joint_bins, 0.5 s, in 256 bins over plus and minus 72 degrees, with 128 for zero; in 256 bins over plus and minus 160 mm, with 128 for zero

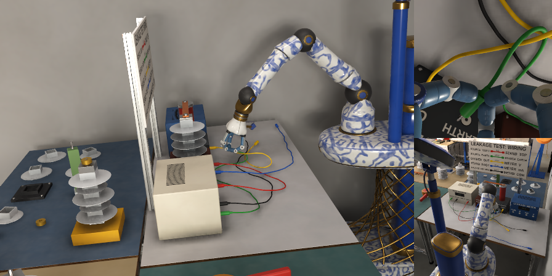R joints -11 37 13 96 -29 30 -60, 615 179 53, 37 2 -93, -22 97 -6, 6, tips 0 -15 132, 7 6 132, -5 7 131. Torso joints 468. Base. Camera 403 2007 787, 15 -93 -34, -99 -13 -9

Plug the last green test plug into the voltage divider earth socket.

128 138 130 118 126 127 121 0 128 127 129 130 129 130 126 129 130 128 128 128 128
